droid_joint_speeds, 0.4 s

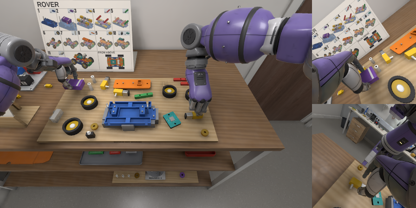R joints 124 22 -113 69 124 -100 -143, 489 -140 863, 1 0 -100, -100 -9 -1, 17, tips 15 24 124, 15 69 126, 6 44 74, -10 40 66. L joints 68 48 -24 93 48 -75 14, 602 326 878, 0 0 -100, -100 7 0, 19, tips 15 -25 124, 14 -74 125, 6 -45 63, -10 -42 56. Torso joints 379. Base. Head 0 50. Camera 179 0 1253, 64 0 -77, 0 -100 0

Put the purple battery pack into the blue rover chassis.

[0.00, 0.00, 0.00, 0.00, 0.00, 0.00, 0.00, 0.82, 0.000, 0.000, 0.000, 0.000, 0.000, 0.000, 0.000, 0.000, 0.000, 0.000, 0.000, 0.000, 0.16, -0.10, -0.07, 0.62, -0.07, -0.62, 0.56, 0.96, 0.000, 0.000, 0.000, 0.000, 0.000, 0.000, 0.000, 0.000, 0.000, 0.000, 0.000, 0.000, 0.000, 0.000, 0.000, 0.000, 0.00, 0.00]
